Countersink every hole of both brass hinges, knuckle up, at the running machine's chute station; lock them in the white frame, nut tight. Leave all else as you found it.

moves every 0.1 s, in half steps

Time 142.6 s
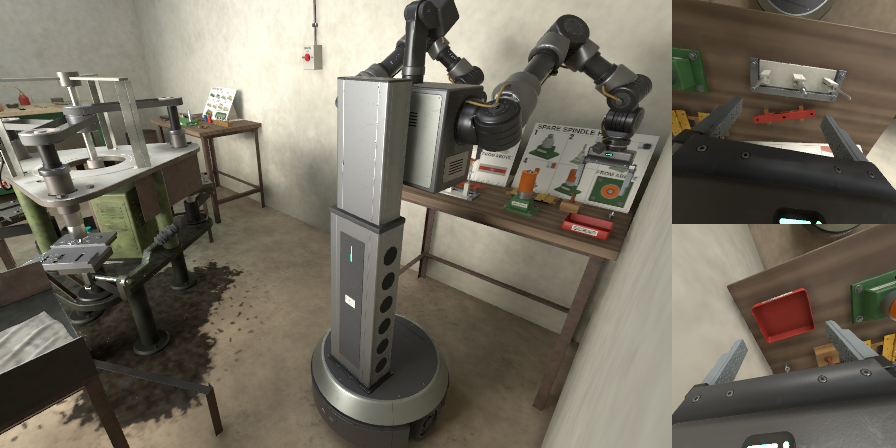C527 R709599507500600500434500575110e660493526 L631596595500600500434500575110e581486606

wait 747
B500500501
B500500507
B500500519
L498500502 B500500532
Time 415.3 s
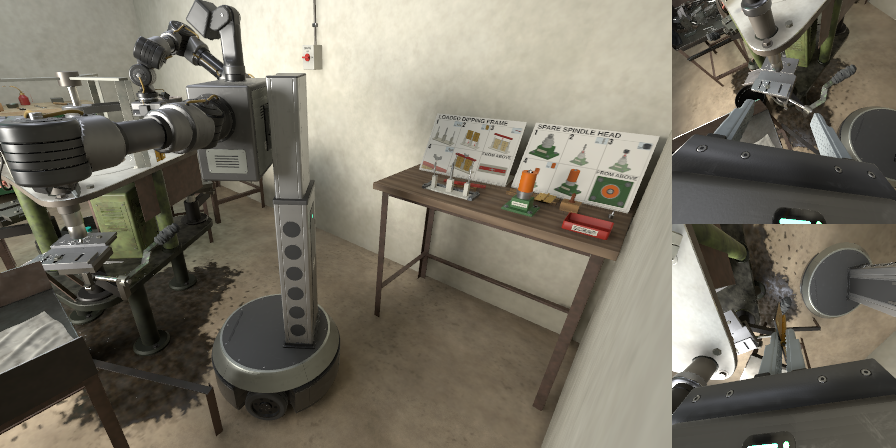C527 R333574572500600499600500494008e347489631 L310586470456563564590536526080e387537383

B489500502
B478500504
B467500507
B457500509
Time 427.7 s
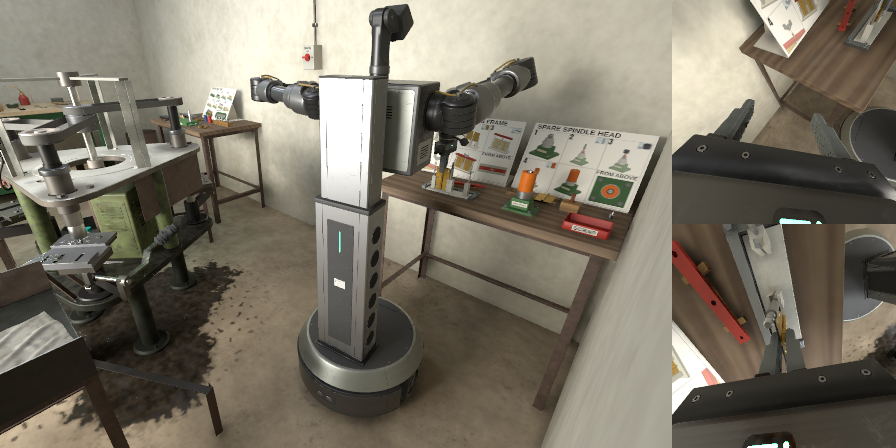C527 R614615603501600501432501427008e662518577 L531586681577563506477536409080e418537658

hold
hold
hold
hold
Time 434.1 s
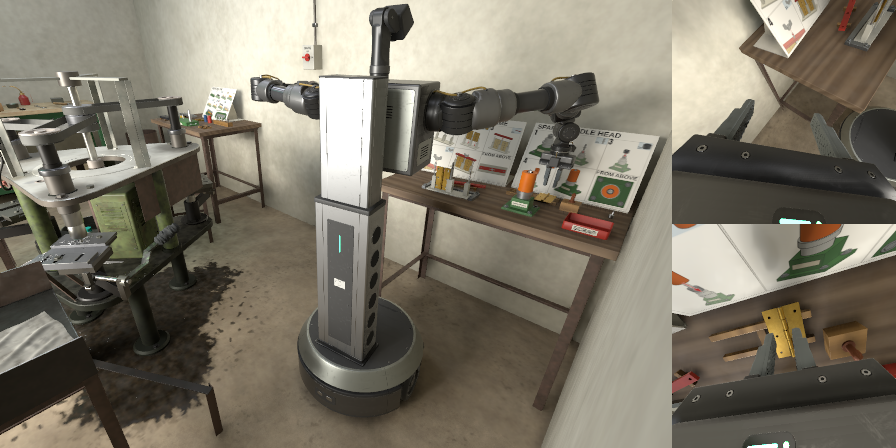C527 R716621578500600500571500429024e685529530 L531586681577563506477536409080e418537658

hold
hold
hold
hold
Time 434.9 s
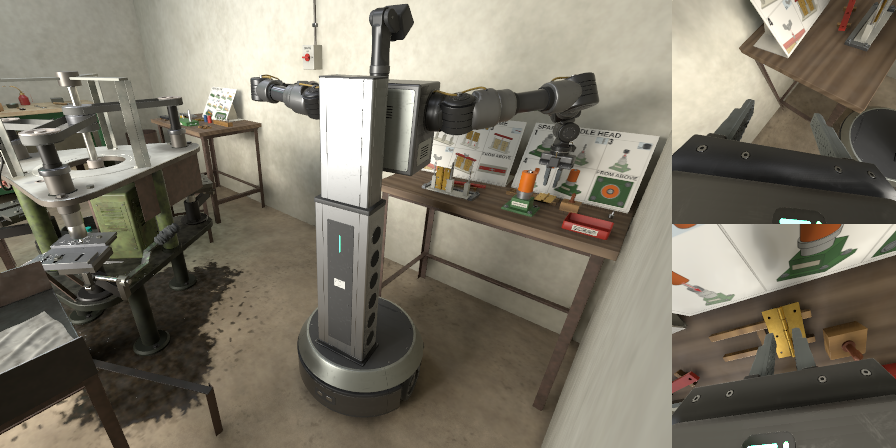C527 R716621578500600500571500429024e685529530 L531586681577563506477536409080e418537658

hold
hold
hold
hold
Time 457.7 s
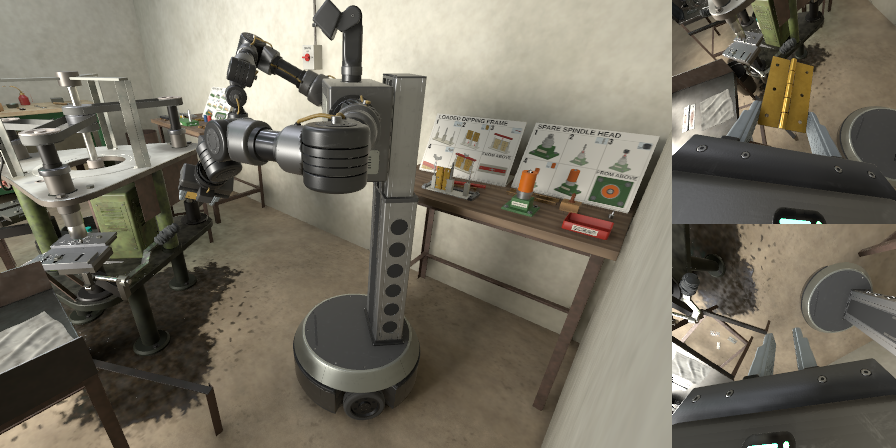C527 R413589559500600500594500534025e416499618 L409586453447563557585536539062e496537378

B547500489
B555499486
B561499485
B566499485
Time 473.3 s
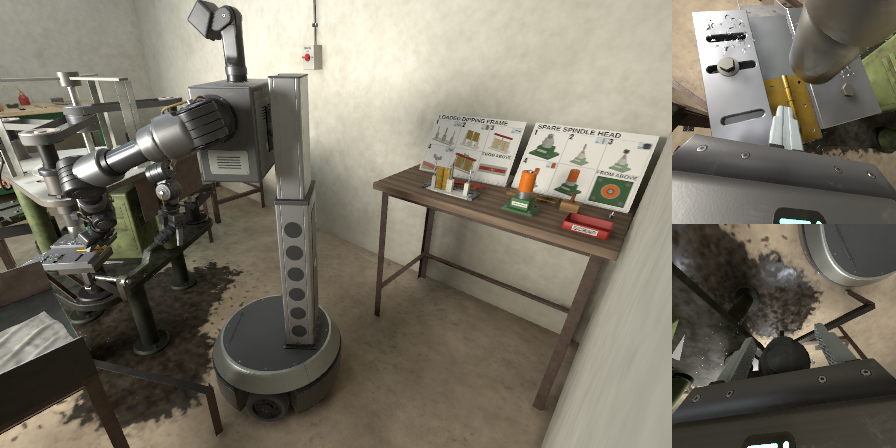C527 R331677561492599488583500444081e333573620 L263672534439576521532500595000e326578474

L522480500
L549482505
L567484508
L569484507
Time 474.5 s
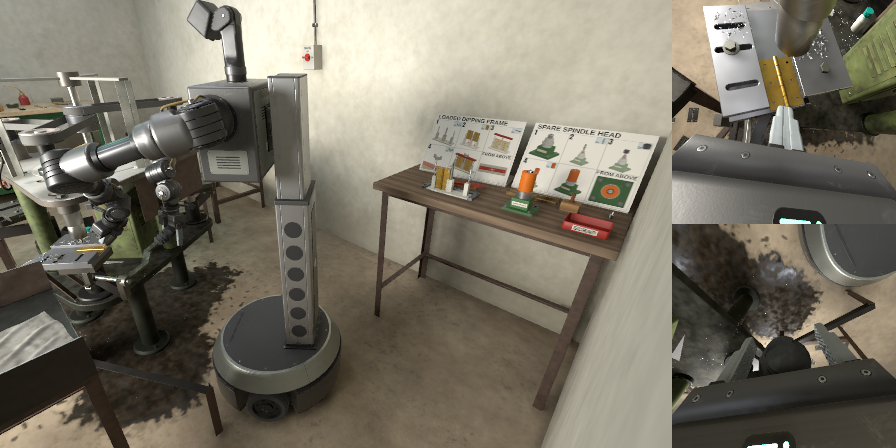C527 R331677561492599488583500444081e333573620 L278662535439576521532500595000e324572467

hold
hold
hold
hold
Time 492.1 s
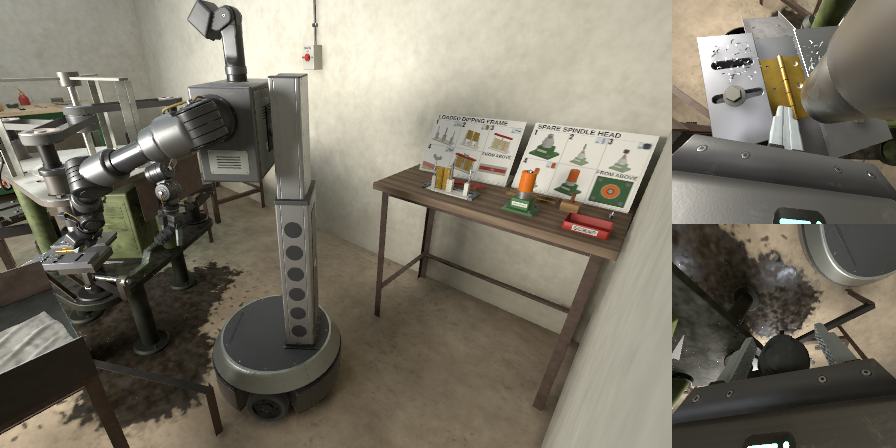C527 R331677561492599488583500444081e335576622 L253672533439576521532500595000e327580480

hold
hold
hold
hold
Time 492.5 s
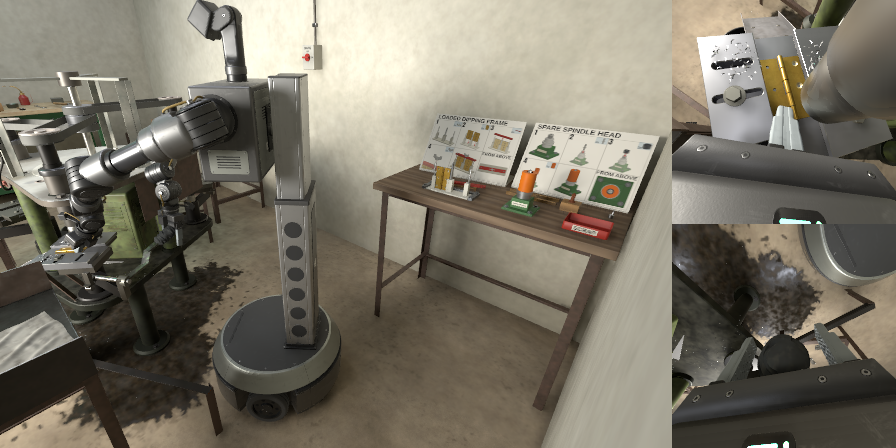C527 R331677561492599488583500444081e335576622 L253672533439576521532500595000e327580480

L500494498
L504484498
L522480502
L551486505
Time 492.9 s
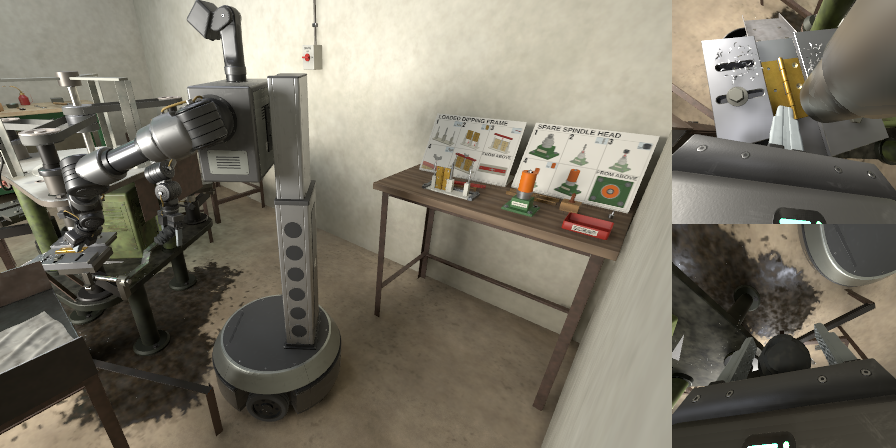C527 R331678561492599488583500444081e335576622 L253670532439576520532500595000e326578477

L579490508e492480461
L591490509
L591492509
L579492508
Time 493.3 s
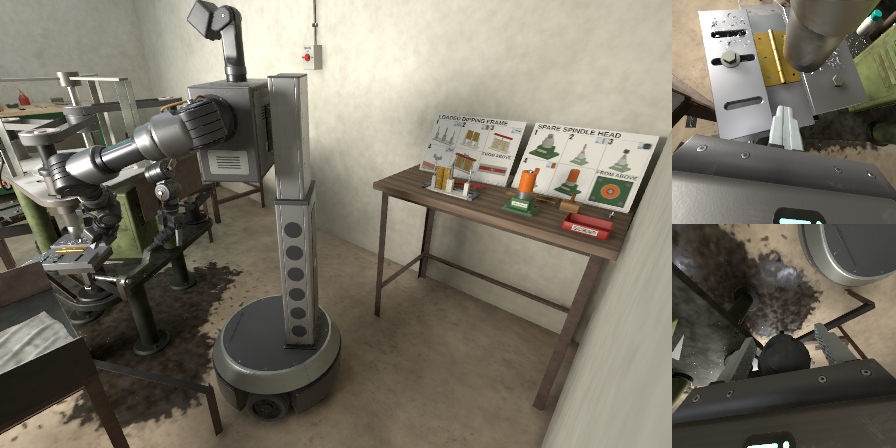C527 R331677561492599488583500444081e335576622 L269668534439576521532500595000e325575470

L551478505
L526466501
L508472499
hold
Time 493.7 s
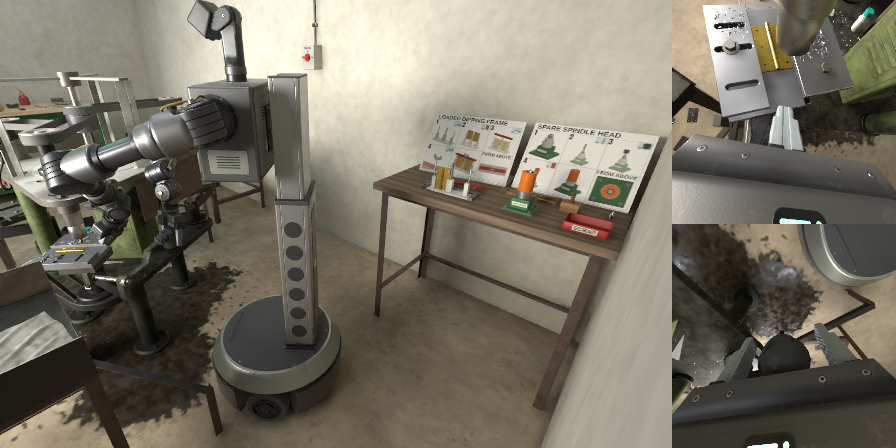C527 R331677561492599488583500444081e335576622 L278662535439576521532500595000e325572466

hold
hold
hold
hold
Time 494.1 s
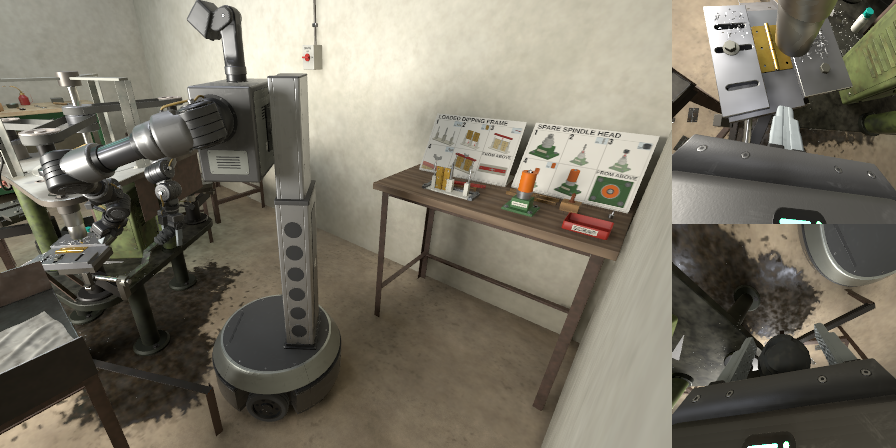C527 R331677561492599488583500444081e335576622 L278662535439576521532500595000e325572466

hold
hold
hold
hold
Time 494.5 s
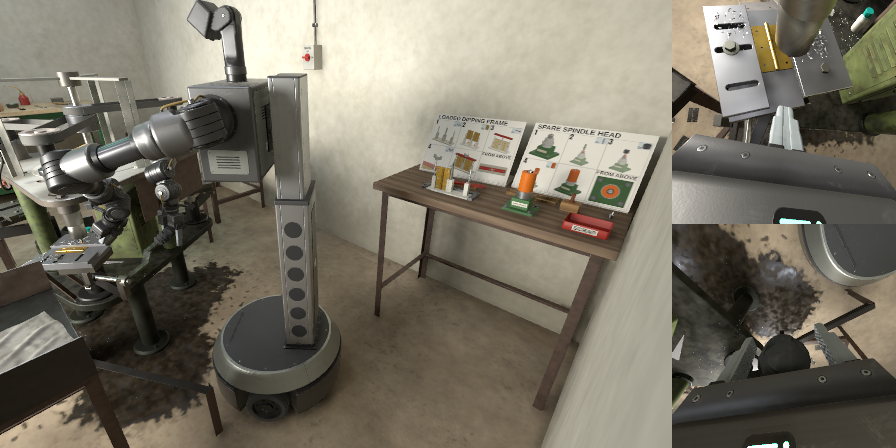C527 R331677561492599488583500444081e335576622 L278662535439576521532500595000e325572466

hold
hold
hold
hold
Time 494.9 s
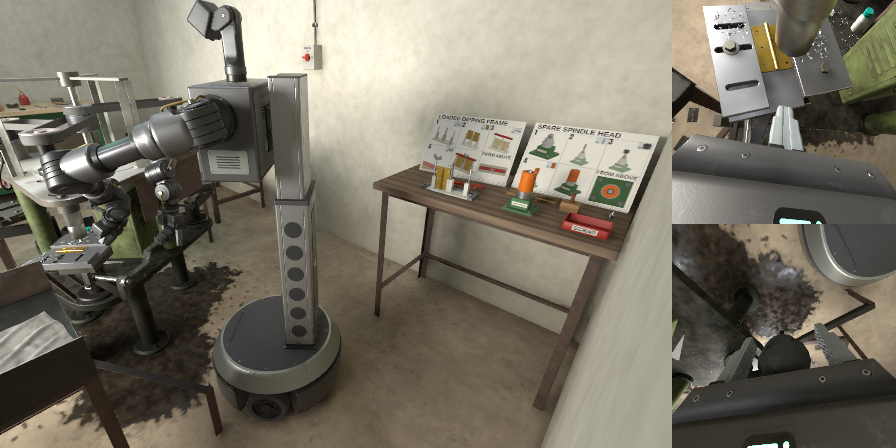C527 R331677561492599488583500444081e335576622 L278662535439576521532500595000e325572466

hold
R503512508
R504526516
R506544524
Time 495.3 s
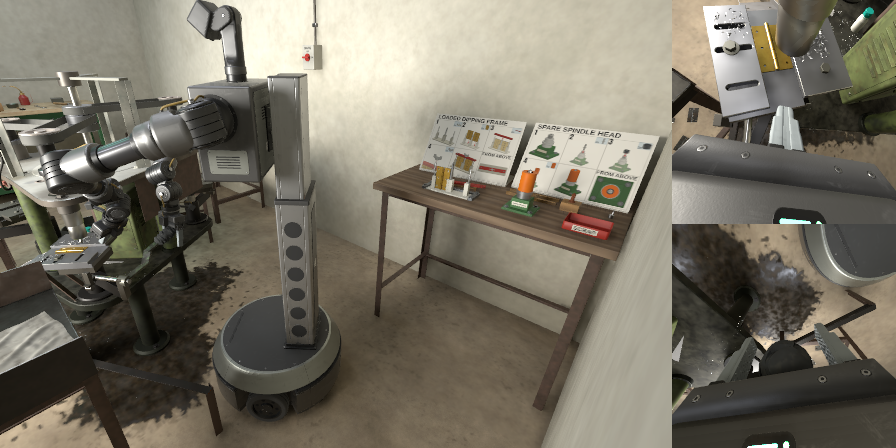C527 R331679561492599488583500445081e335577622 L278662535439576521532500595000e325572466

R507560531e517532514
R507574535
R507578531
R504576526 L500500500
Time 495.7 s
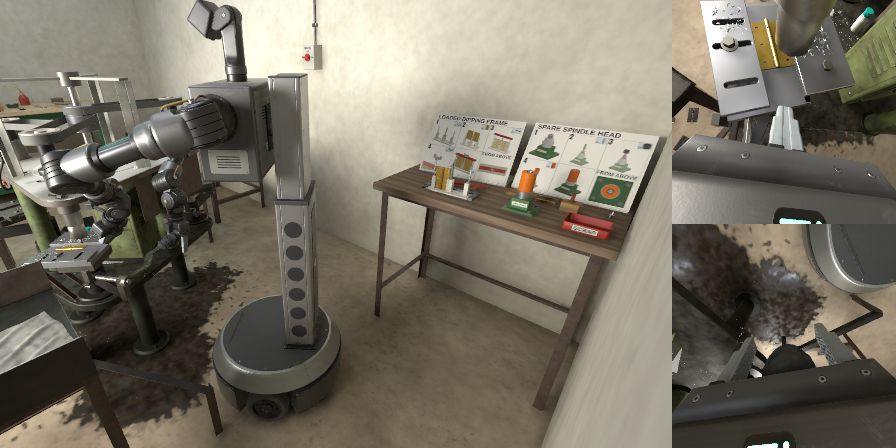C527 R332690567492599489583500445081e339584625 L278662535439576521532500595000e325572466

R504572520
R503564514
R503558512e515532489
R503544506
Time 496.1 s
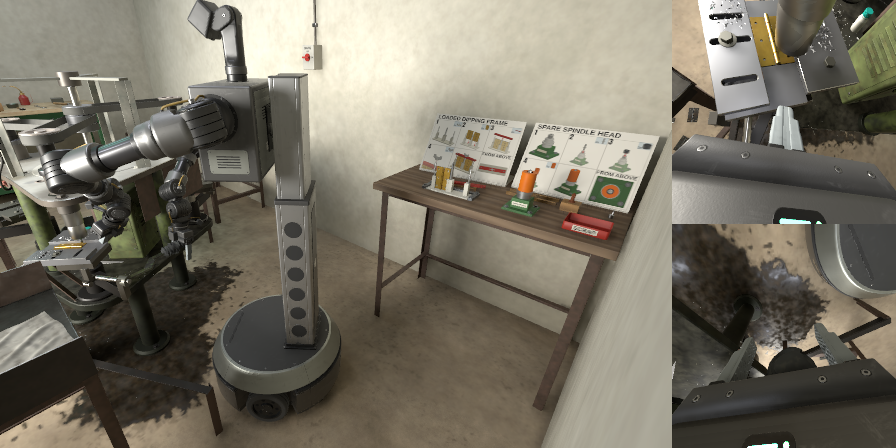C527 R333701570492599488583500445081e342591625 L278662535439576521532500595000e325572466

R502530504
R502522502
R502522502
R502522502
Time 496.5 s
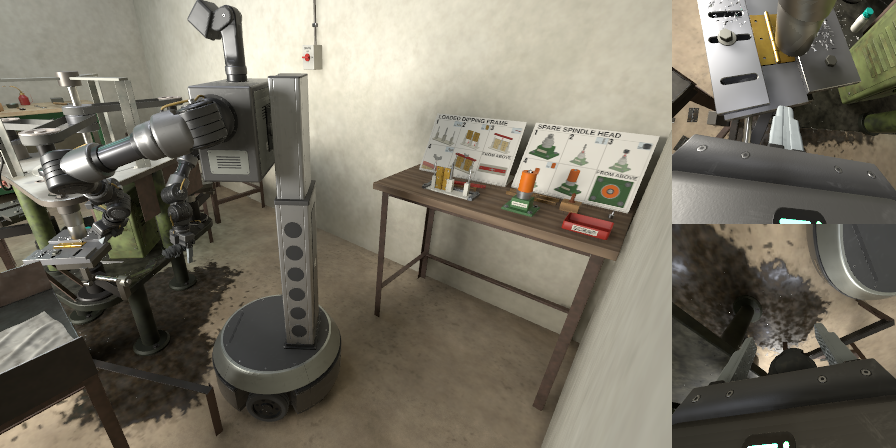C527 R333705571492599488583500444081e343592624 L278662535439576521532500595000e325572466

R502522502
R500522500
R500522500
R502524500
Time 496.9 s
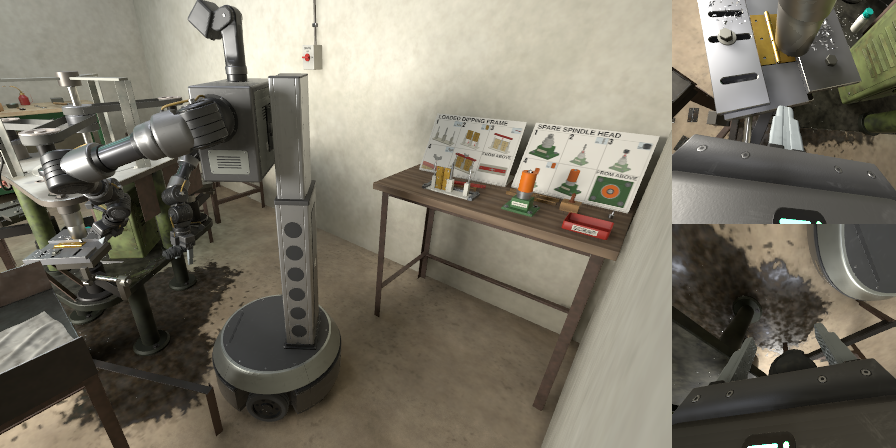C527 R333707571492599488583500445081e344594624 L278662535439576521532500595000e325572466

R502526502
R502528502
R502528502
R502526502
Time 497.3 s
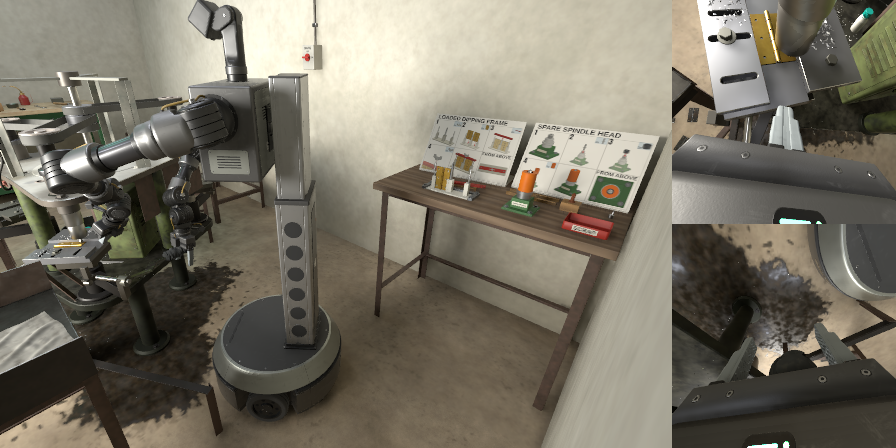C527 R333709571492599487583500445081e345595623 L278662535439576521532500595000e325572466

hold
hold
hold
hold
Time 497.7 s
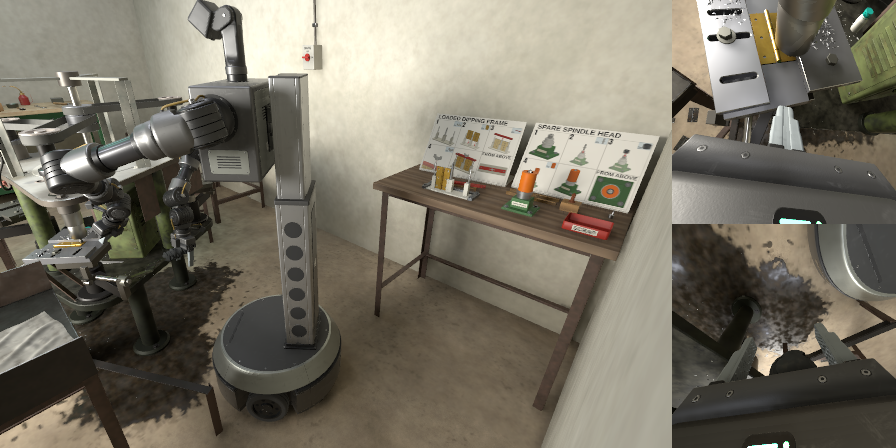C527 R333709571492599487583500445081e345595623 L278662535439576521532500595000e325572466

hold
hold
hold
hold
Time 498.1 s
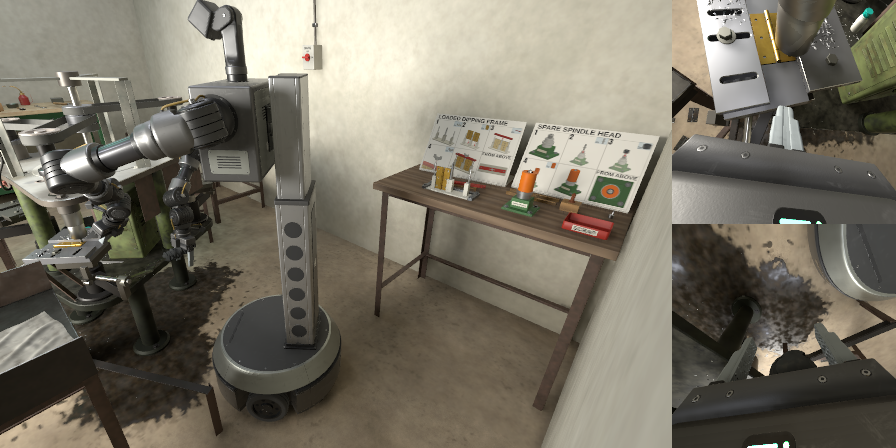C527 R333709571492599487583500445081e345595623 L278662535439576521532500595000e325572466

R502508500
R502498500
R502486498
R500472496
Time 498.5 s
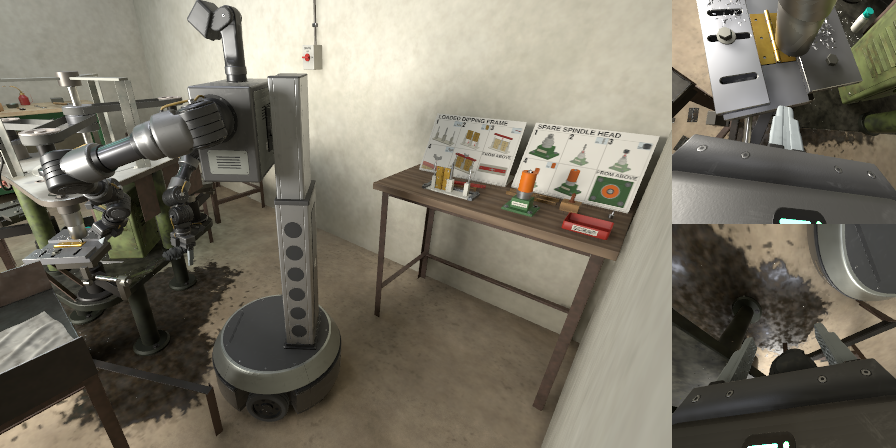C527 R333707571492599488583500445081e344594624 L278662535439576520532500595000e325572466

R499452492e480468502
R499436486
R498430482
R496432478 L498504500
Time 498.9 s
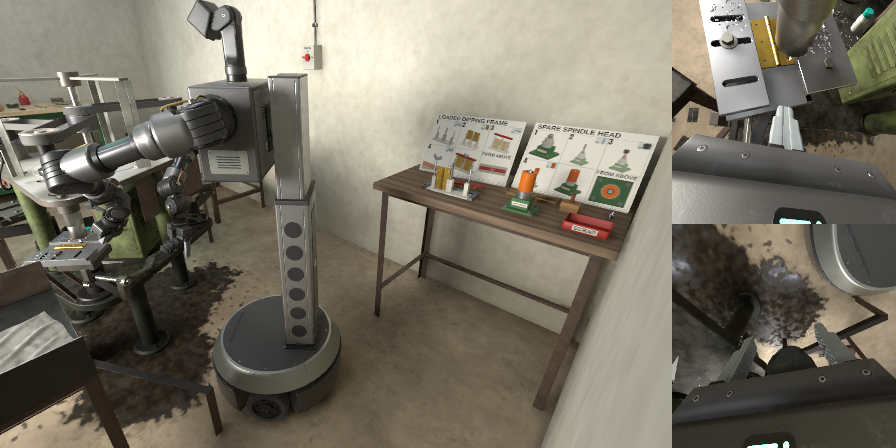C527 R332696569492599488583500444081e340586626 L278662535439576521532500595000e325572466

R496438476 L494520501
R496444474e478464482 L488534501
R496458478 L470530499
R496468480 L447514497
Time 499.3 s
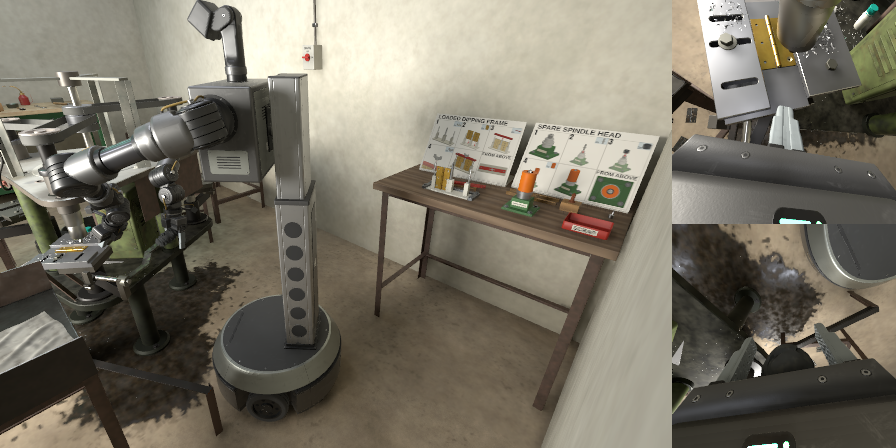C527 R331681563492599488583500444081e336578624 L275667535439577521532500595000e325575468

R497478486 L425508493
R499482490 L413508494
R499470492 L417506494
R500452498 L431504493
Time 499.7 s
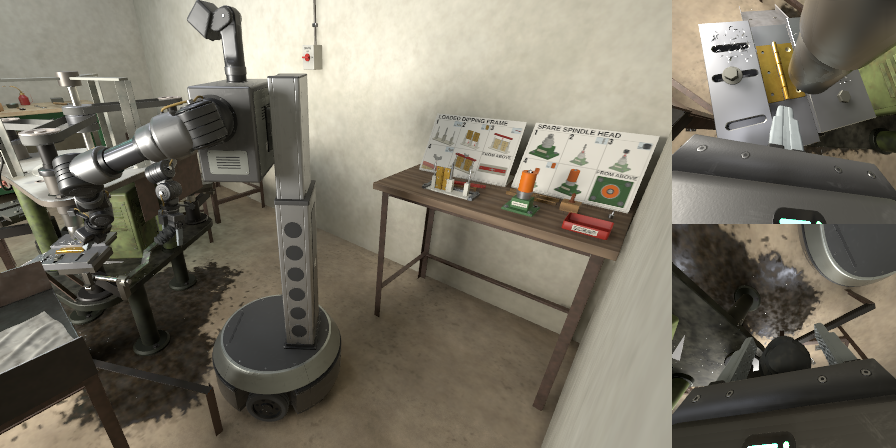C527 R331676561492599488583500444081e334576622 L260669534439577520532500595000e326576474

R502430504 L455508494
R505414510500498500500e483432514 L476514496
R504408524500492500500e486422525 L492520499
R504412542502486500500e494424547 L496518500
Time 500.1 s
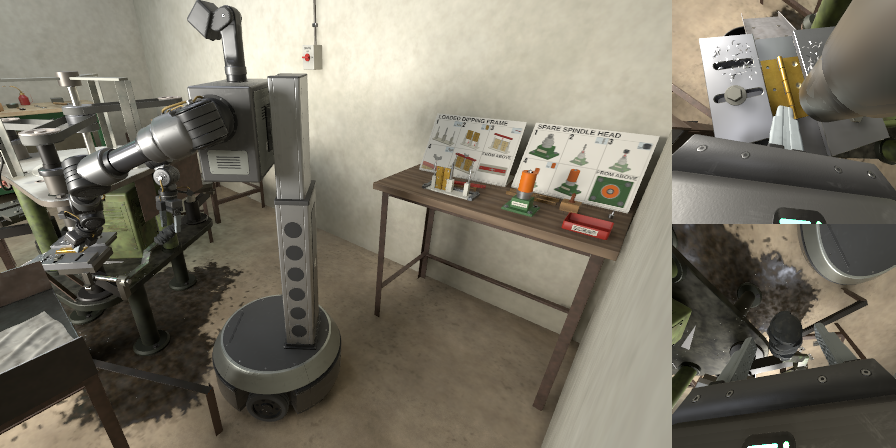C527 R331661563492599488584500446081e332564626 L253671533439577521532500595000e327579479

R506434566502476498500 L498512500
R508456582500468498500 L502508500
R508476588500466498500 L516508500
R506484582500468500500 L534508503
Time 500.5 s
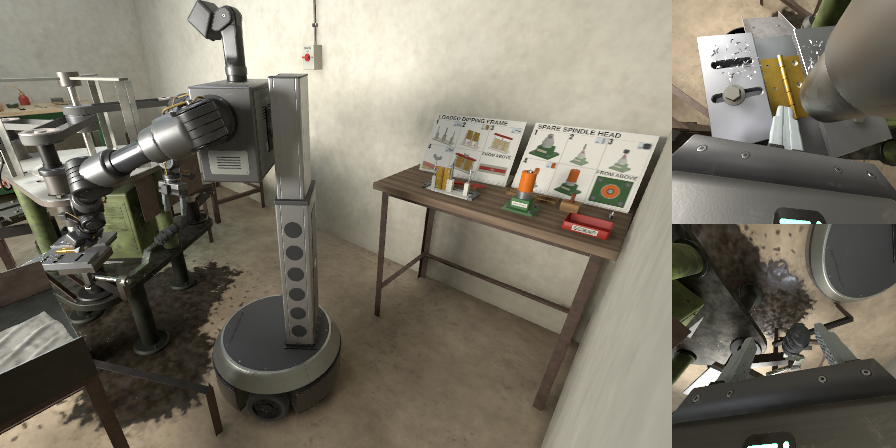C527 R333650578495599487593500463081e336554642 L254672533438576521532500595000e327580479

R506488564500474500500 L551508503e496490478
R504490544500482500500 L557508505
R500496522 L557508505
L557508507
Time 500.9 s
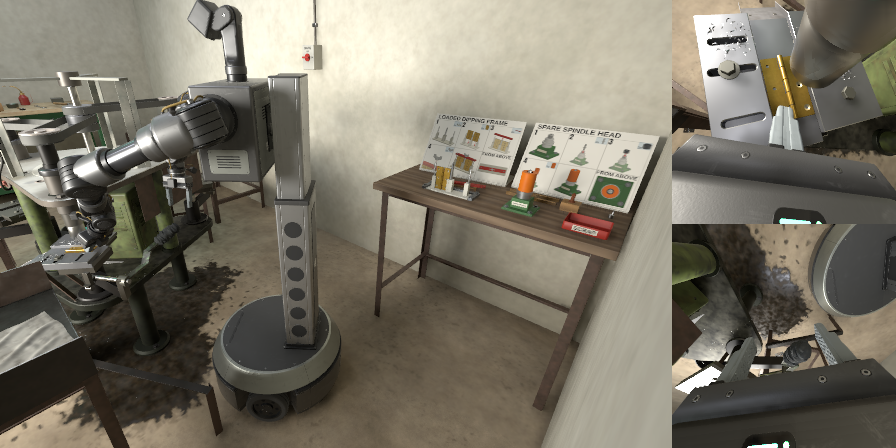C527 R334648588496599486597500476081e340552652 L263672534438576521532500595000e327578474

L553508505
L545508504
L530508501
R500500500500498500500 L512506501
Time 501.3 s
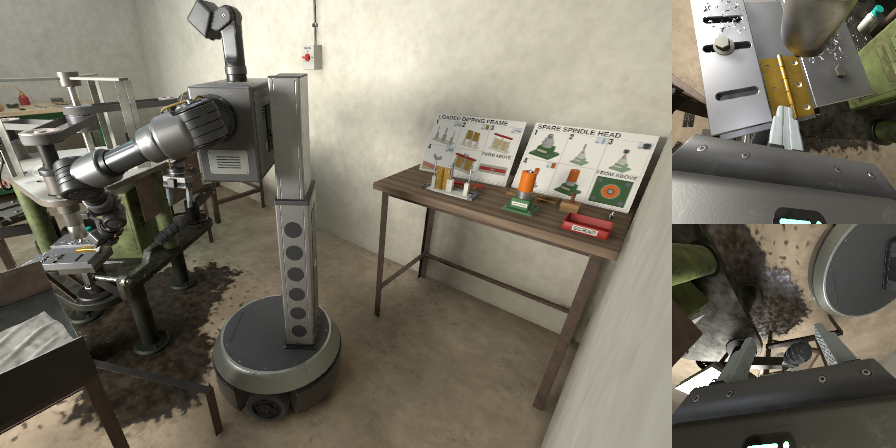C527 R334648588496599486597500476081e340552652 L271672535438576521532500595000e327578471

L496494498
L482482498
L453480494
L435490492
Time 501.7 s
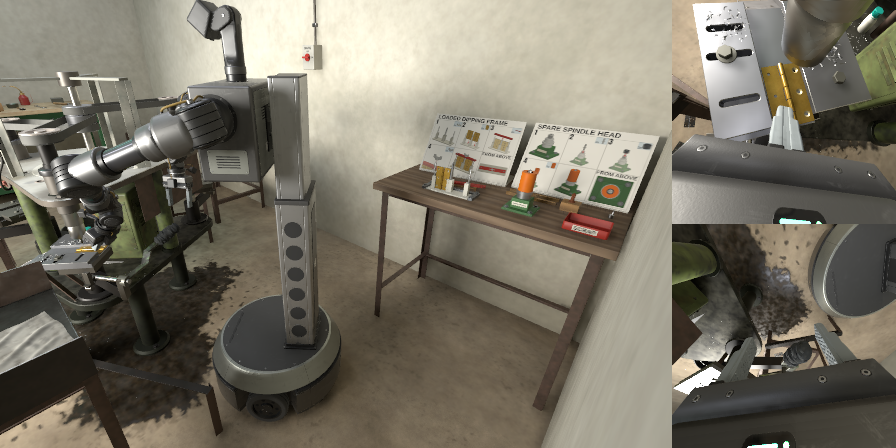C527 R334648588496599486597500477081e340552652 L268669535439576521532500595000e326576472

L439502494
L462510498
L482518498
L494518499
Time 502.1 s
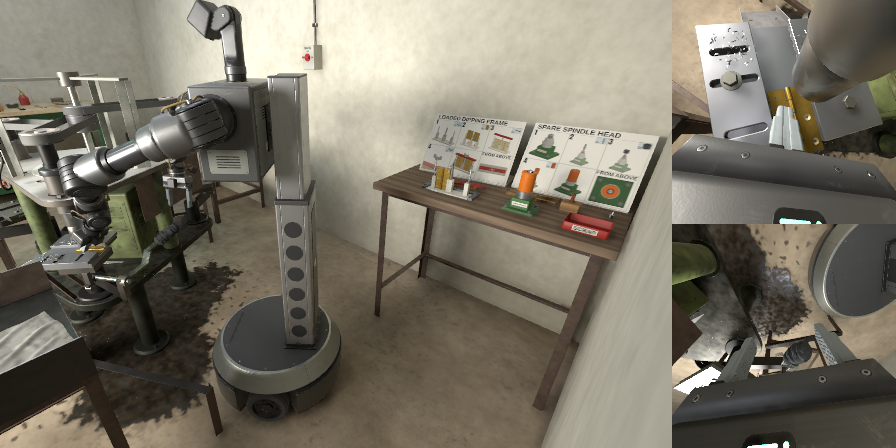C527 R334648588496599486597500477081e340552652 L259670534439577520532500595000e327578476

L500514498
hold
hold
hold
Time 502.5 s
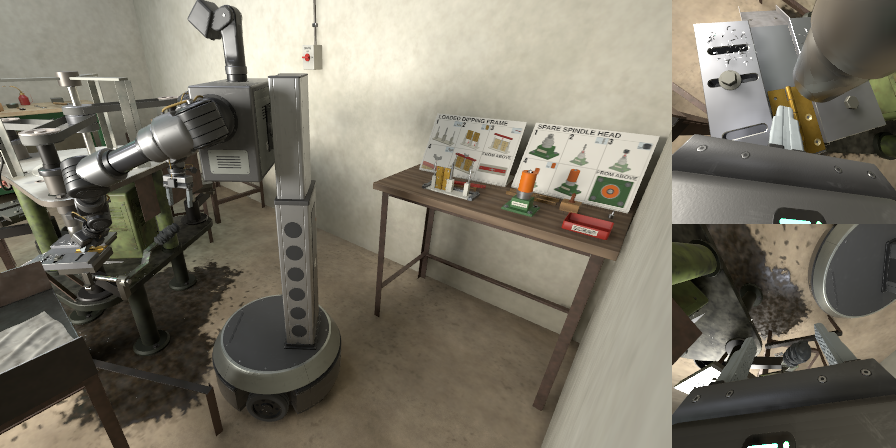C527 R334648588496599486597500477081e340552652 L258672534438576521532500595000e327579477

hold
hold
R498500500
hold
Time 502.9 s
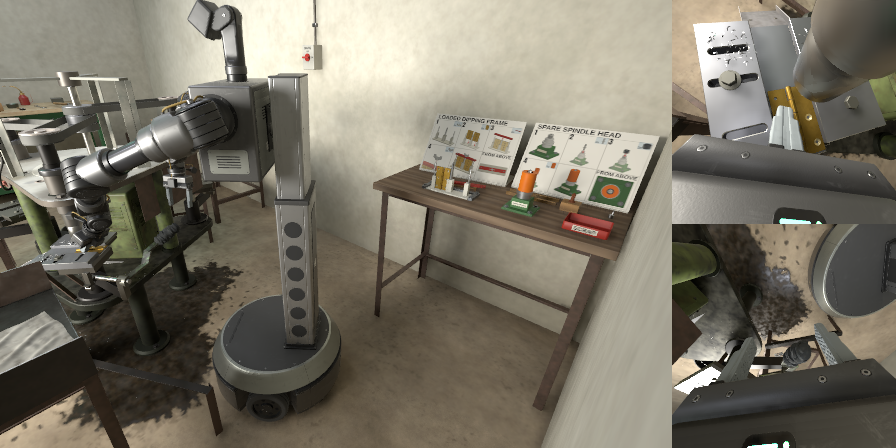C527 R334648588496599486597500477081e340552652 L258672534438576521532500595000e327579477

hold
hold
hold
hold
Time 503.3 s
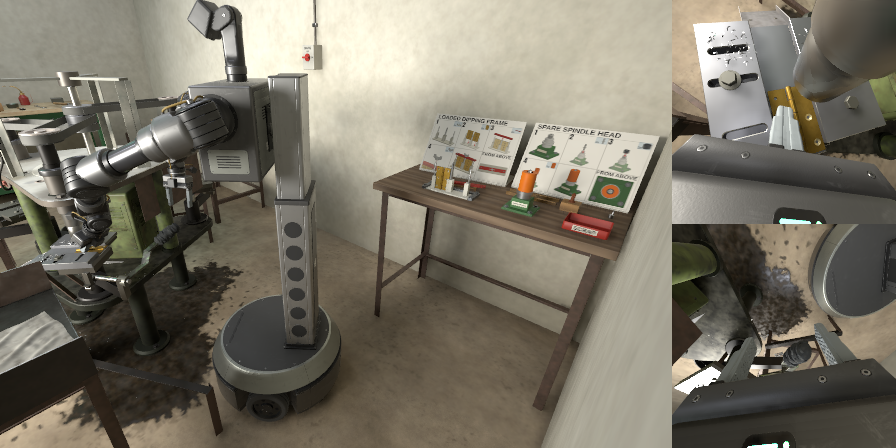C527 R334648588496599486597500477081e340552652 L258672534438576521532500595000e327579477

hold
hold
hold
hold
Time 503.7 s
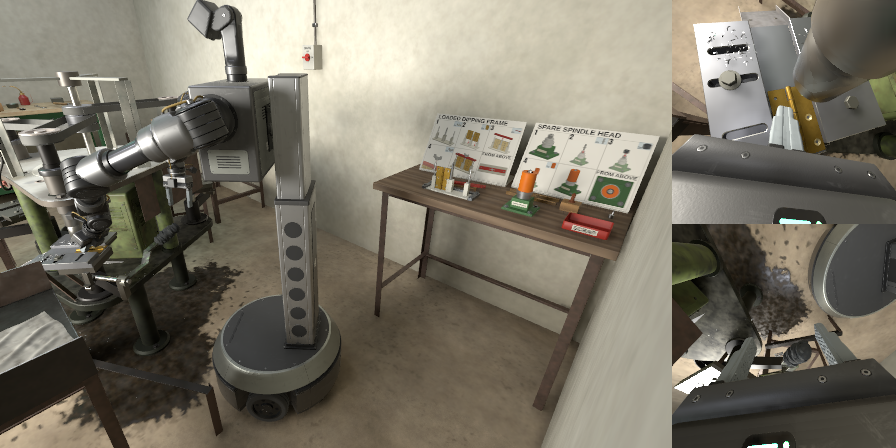C527 R334648588496599486597500477081e340552652 L258672534438576521532500595000e327579477

hold
hold
hold
hold
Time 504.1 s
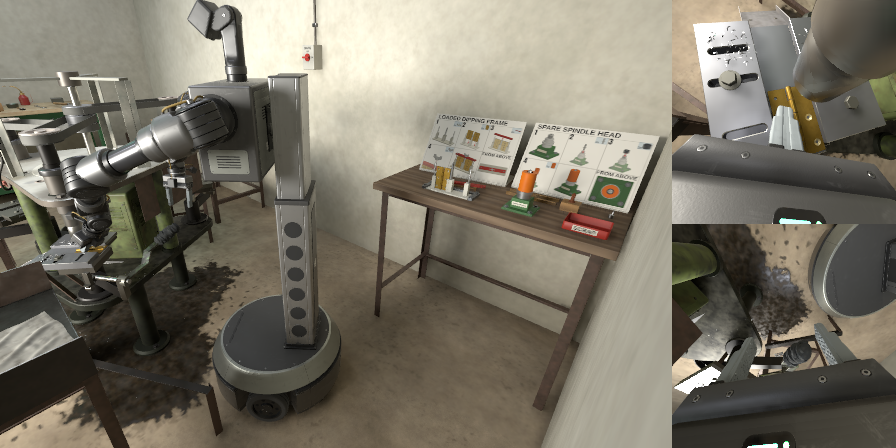C527 R334648588496599486597500477081e340552652 L258672534438576521532500595000e327579477

L512508499
L524508500
L536508503
L540508502
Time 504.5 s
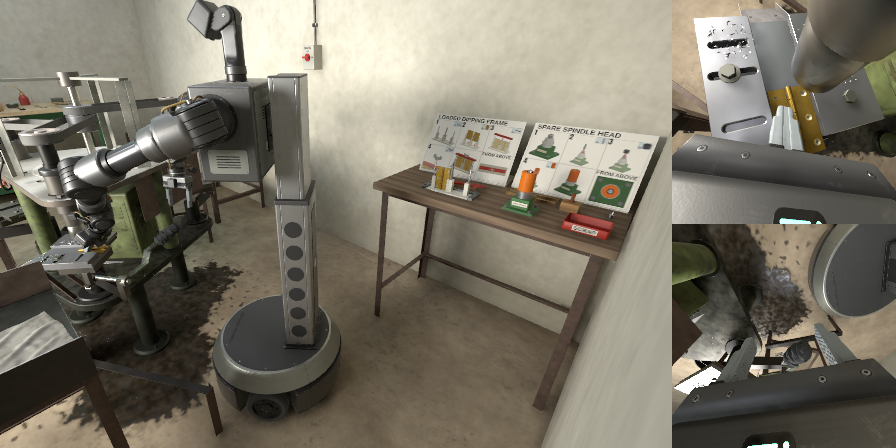C527 R334648588496599486597500477081e340552652 L261672534438576521532500595000e327579475

L538508502
L532508501
L522508502
hold
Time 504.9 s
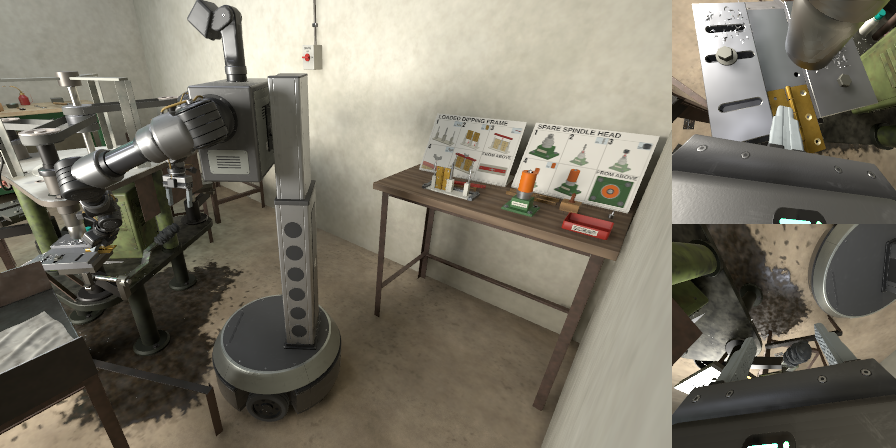C527 R334648588496599486597500477081e340552652 L267672534438576521532500595000e327579472

hold
hold
hold
hold
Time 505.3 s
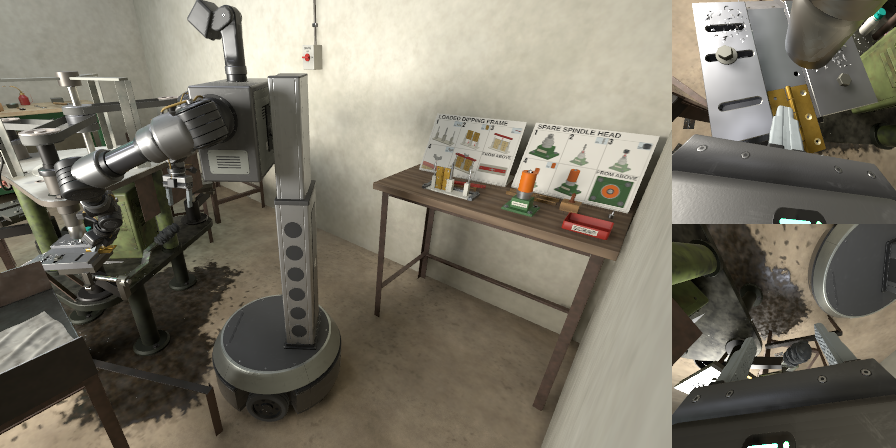C527 R334648588496599486597500477081e340552652 L267672534438576520532500595000e327579472

hold
hold
hold
hold
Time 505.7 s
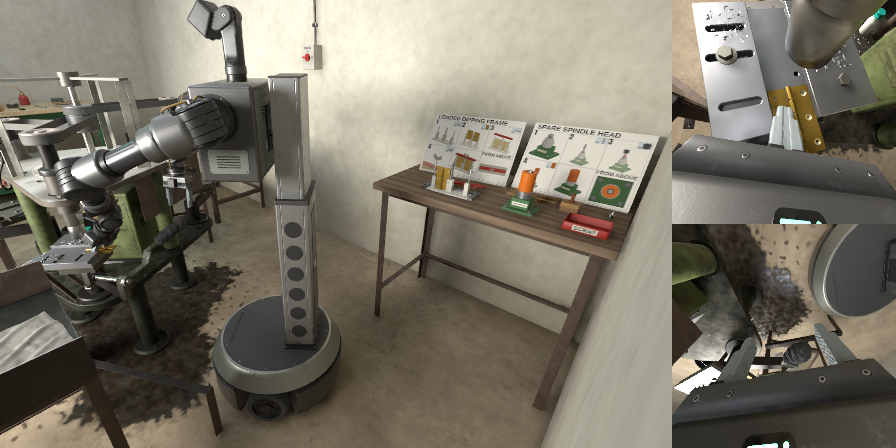C527 R334648588496599486597500477081e340552652 L267672534438576520532500595000e327579472

hold
hold
hold
hold
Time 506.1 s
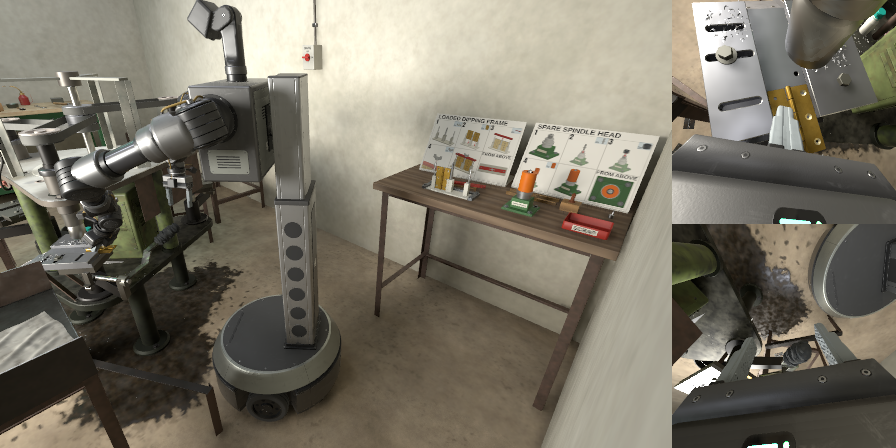C527 R334648588496599486597500477081e340552652 L267672534438576520532500595000e327579472

L512492499500502498500
L524476496500506498500
L544460482500514498500e485456449
R500500498500502500500 L565456466500522498540
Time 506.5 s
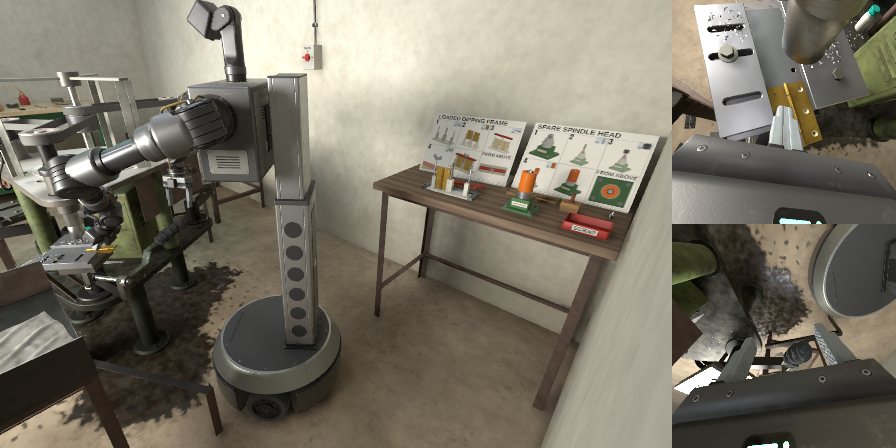C527 R333648588497599486597500477081e340552652 L272668533440576523536500593000e325575467

R495500488500508502500 L580454456500528500540
R486500479498514502500 L586454454500532500540e508460395
R476500464494522505500 L588452453500534500540e517468390
R470500455493530507500 L586450456500536500540e524470395
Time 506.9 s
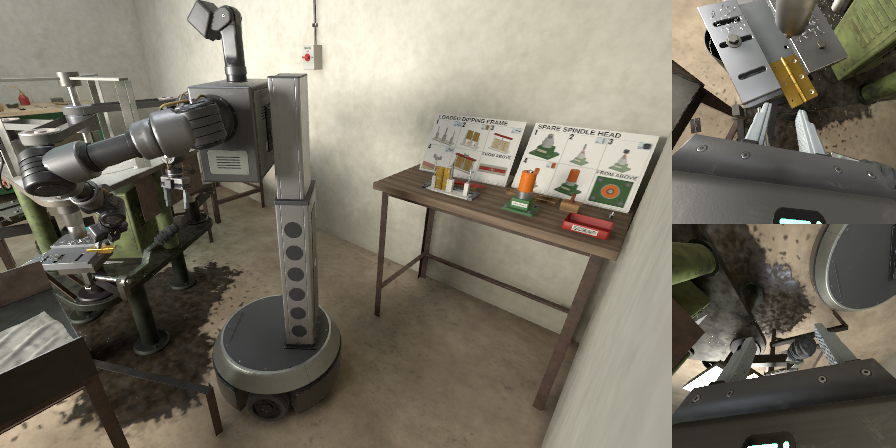C527 R331648584494599485595501468081e339553649 L288659524446577534554501584042e326566448

R467502449491536509500 L585452466502538500536e531480403
R467502447491538509500 L584454474502538500500e534484410
R465502447491538509500 L581456482502540500500
R463500445491538509500 L577454487502540500500
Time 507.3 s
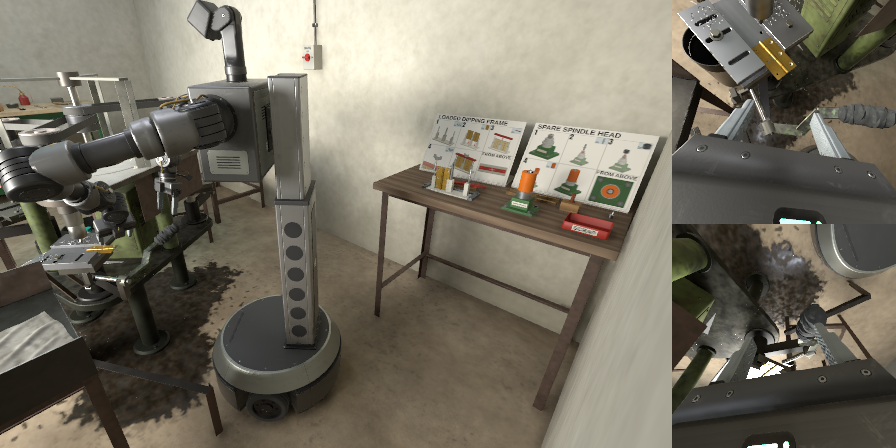C527 R324649573484597482583504445081e336556642 L305649519456576548574500568078e332562430

R463500447491538509500e481508454 L577456487502540500500
R465500447491538509500 L579454484502540502500
R465500447491538509500 L579456484502538502500e535484442
R465500447491538509500 L577458483502538500500e537488446
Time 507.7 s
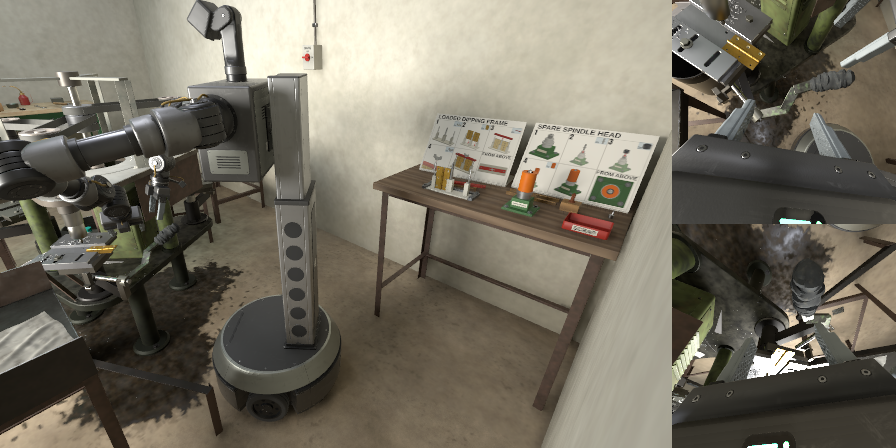C527 R318649564475595482569504427081e333558632 L318641516468575557587501549078e338556419

R463500447491538511500 L575460485502538500500
R463500447491538511500 L569460485502536500500
R459506450491538509500 L555470491502528500500
R451512450493536509500 L537478492502520500500
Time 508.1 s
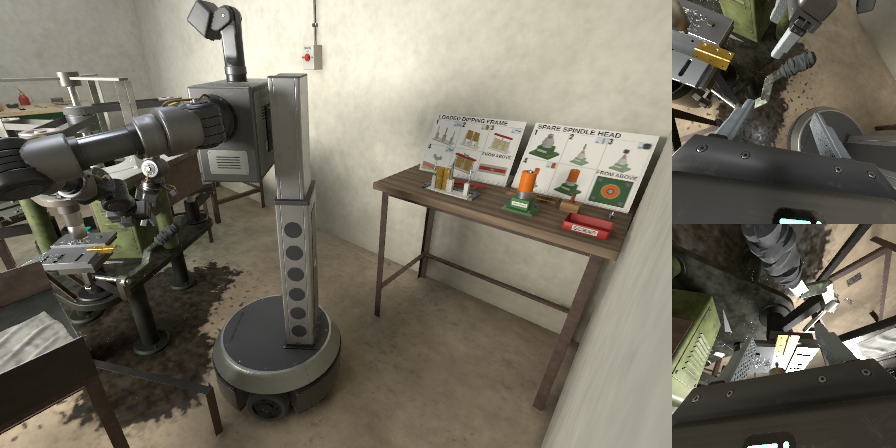C527 R309649552463592484544502410081e330562621 L334633513484574565597501524078e343553411

R435526452493536509500 L520490496
R423540455495536509500e499532428
R416550464497532506500e503534427
R419552472498526504500e507534431
